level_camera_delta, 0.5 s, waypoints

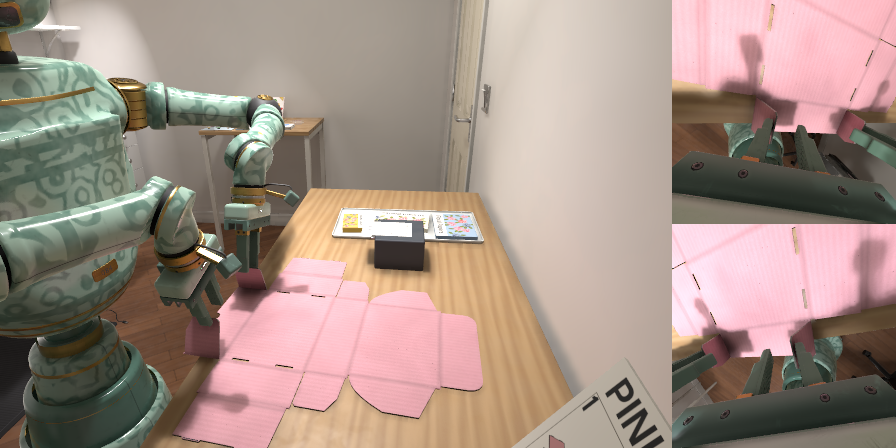R -219 396 567, 7 96 29, -22 30 -93, 32. L -184 395 714, -6 95 -29, -22 -30 -93, 32. Base. Camera 474, -1 40 92, 100 3 0

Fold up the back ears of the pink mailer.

R600506412480500505513 L629506534519500496513 B500500500
